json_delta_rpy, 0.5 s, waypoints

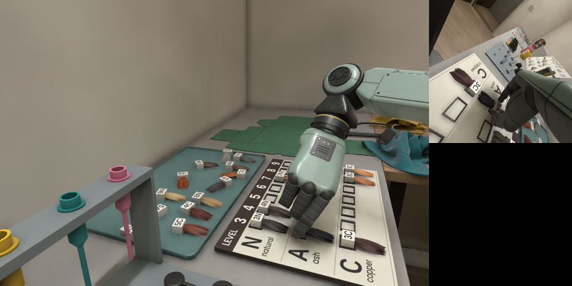R 376 216 837, 21 21 -95, -70 72 0, 19, tips 19 30 149, 20 81 150, 9 54 76, -14 52 67. Base. Camera -6 514 1149, 89 -32 -32, -35 -94 -3

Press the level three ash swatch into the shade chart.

{"arm": {"position": {"x": 3.8, "y": -6.2, "z": 18.7}, "rotation": {"roll": -0.9, "pitch": -1.0, "yaw": 0.0}, "thumb": {"thumb_x": 1.0, "thumb_y": -0.4, "thumb_z": 0.0}, "index": {"index_x": -0.4, "index_y": 0.4, "index_z": 0.0}, "middle": {"middle_x": -1.0, "middle_y": -1.8, "middle_z": 12.2}, "ring": {"ring_x": 0.0, "ring_y": -2.4, "ring_z": 10.4}}}
